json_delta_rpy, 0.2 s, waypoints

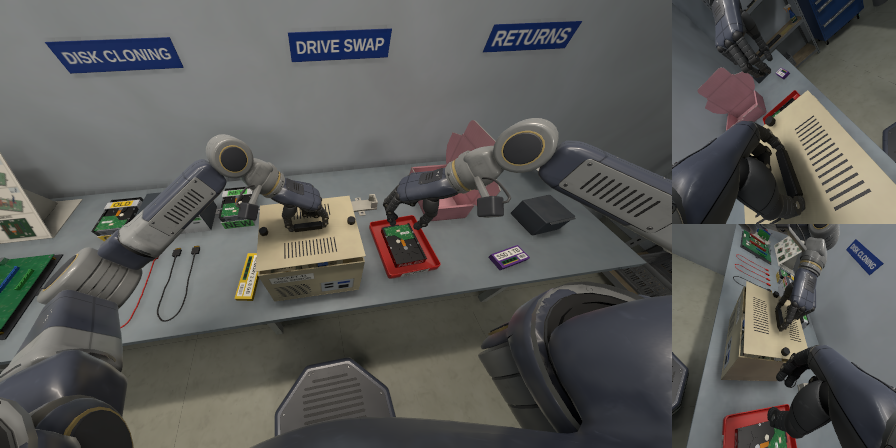R 384 -219 1068, 0 0 -100, 53 85 0, 36, tips 15 21 124, 24 72 125, 6 72 126, -10 40 66, -22 39 59. L 453 -4 1014, 1 -1 -100, 2 100 -1, 44, tips 15 -7 124, 15 -86 126, 6 -45 63, -10 -43 56, -22 -42 51. Base. Head -10 52. Camera 108 -14 1455, 60 -11 -79, -17 -98 0

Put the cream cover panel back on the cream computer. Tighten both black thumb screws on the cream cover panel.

{"right": {"position": {"x": -0.1, "y": -0.1, "z": 0.0}, "thumb": {"thumb_x": -0.1, "thumb_y": 0.1, "thumb_z": 0.0}, "index": {"index_x": 0.4, "index_y": -0.5, "index_z": -0.5}, "middle": {"middle_x": 0.0, "middle_y": -0.1, "middle_z": 0.0}, "ring": {"ring_x": -0.1, "ring_y": 0.1, "ring_z": -0.7}, "little": {"little_x": 0.6, "little_y": 0.1, "little_z": -0.4}}, "left": {"position": {"x": -1.2, "y": 0.6, "z": -2.1}, "grip": 0.30, "thumb": {"thumb_x": 0.5, "thumb_y": -17.9, "thumb_z": -1.0}, "index": {"index_x": 1.3, "index_y": 17.6, "index_z": -1.0}, "middle": {"middle_x": 0.0, "middle_y": 0.0, "middle_z": 0.3}, "ring": {"ring_x": -0.1, "ring_y": -0.2, "ring_z": -0.2}, "little": {"little_x": 0.4, "little_y": 0.3, "little_z": 0.4}}, "base": {"forward": 0.0, "left": -0.1, "turn_left": 0.0}}
